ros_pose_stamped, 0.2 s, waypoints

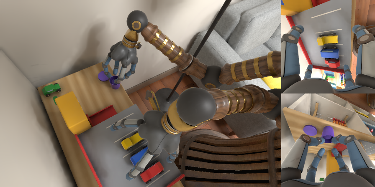R 750 -220 811, 19 40 -90, -37 88 31, 41, tips 0 -29 178, 30 0 178, 0 32 178, -30 0 178. L 557 89 956, 26 18 -95, -14 -97 -22, 195, tips 0 110 179, 110 0 179, 0 -110 179, -110 0 179. Camera 601 217 1569, 1 -45 -89, -96 -24 11
right_pose: {position: {x: 0.7496, y: -0.2197, z: 0.8114}, orientation: {x: -0.169, y: 0.960, z: 0.183, w: 0.131}}
right_gripper: {position: 0.0411}
right_thumb: {thumb_x: 0.0000, thumb_y: -0.0291, thumb_z: 0.1777}
right_index: {index_x: 0.0300, index_y: -0.0001, index_z: 0.1781}
right_middle: {middle_x: 0.0002, middle_y: 0.0315, middle_z: 0.1781}
right_ring: {ring_x: -0.0299, ring_y: 0.0003, ring_z: 0.1780}
left_pose: {position: {x: 0.5572, y: 0.0894, z: 0.9562}, orientation: {x: -0.984, y: 0.083, z: -0.121, w: 0.101}}
left_gripper: {position: 0.1954}
left_thumb: {thumb_x: 0.0000, thumb_y: 0.1097, thumb_z: 0.1789}
left_index: {index_x: 0.1098, index_y: 0.0000, index_z: 0.1788}
left_middle: {middle_x: 0.0000, middle_y: -0.1098, middle_z: 0.1788}
left_ring: {ring_x: -0.1098, ring_y: 0.0000, ring_z: 0.1788}

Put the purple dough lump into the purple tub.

right_pose: {position: {x: 0.7557, y: -0.2225, z: 0.8241}, orientation: {x: -0.169, y: 0.963, z: 0.172, w: 0.121}}
right_gripper: {position: 0.0522}
right_thumb: {thumb_x: 0.0000, thumb_y: -0.0371, thumb_z: 0.1777}
right_index: {index_x: 0.0380, index_y: 0.0000, index_z: 0.1781}
right_middle: {middle_x: 0.0002, middle_y: 0.0395, middle_z: 0.1780}
right_ring: {ring_x: -0.0379, ring_y: 0.0003, ring_z: 0.1780}
left_pose: {position: {x: 0.5572, y: 0.0895, z: 0.9562}, orientation: {x: -0.984, y: 0.083, z: -0.121, w: 0.101}}
